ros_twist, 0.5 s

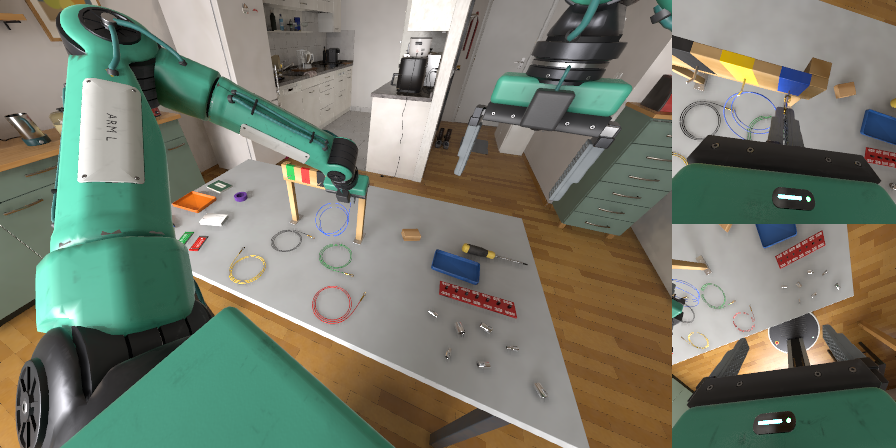R 501 21 437, 0 0 -100, 0 -100 0, 110. L 610 344 210, 52 16 -84, 29 -96 0, 3. Camera 124 51 595, 62 44 -65, 58 -81 0

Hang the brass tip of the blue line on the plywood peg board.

right_twist: {linear: {x: 0.000, y: 0.000, z: 0.000}, angular: {x: 0.00, y: 0.00, z: 0.00}}
right_gripper: {position: 0.110}
left_twist: {linear: {x: 0.001, y: -0.001, z: 0.000}, angular: {x: 0.00, y: 0.00, z: 0.00}}
left_gripper: {position: 0.022}
